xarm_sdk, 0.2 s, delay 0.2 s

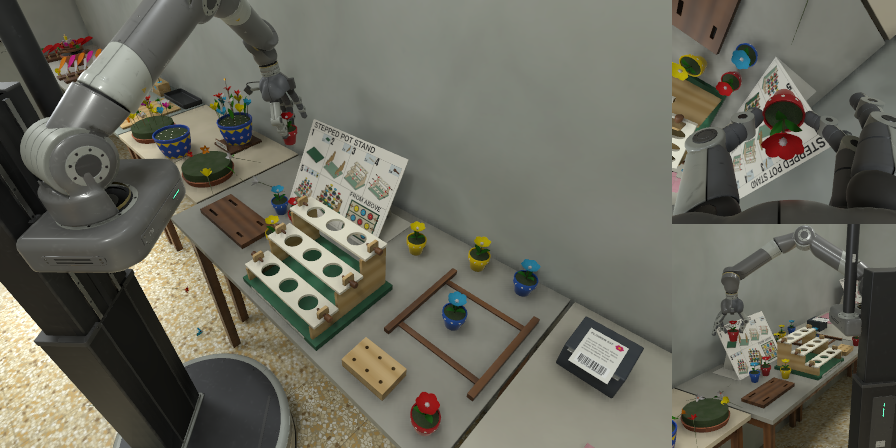R 305 632 281, 15 -1 -99, 13 99 1, 54, tips 0 -40 176, 30 94 176, 0 37 178, -30 94 177. Base. Camera 583 -584 856, -9 77 -63, 100 7 -6
arm.set_servo_cartesian([305.1, 631.5, 280.6, 179.5, 8.9, 172.3])
arm.set_gripper_position(300)
arm.move_thumb(0.0, -39.9, 175.9)
arm.move_index(30.3, 93.9, 175.9)
arm.move_middle(0.0, 37.1, 177.8)
arm.move_ring(-30.3, 94.2, 176.5)
base.move(0.0, 0.0, 0.0)

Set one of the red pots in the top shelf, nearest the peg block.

arm.set_servo_cartesian([350.0, 549.7, 299.6, 180.1, 9.0, 168.3])
arm.set_gripper_position(216)
arm.move_thumb(0.0, -32.0, 174.5)
arm.move_index(30.3, 94.0, 175.9)
arm.move_middle(0.0, 24.9, 175.4)
arm.move_ring(-30.3, 94.0, 176.7)
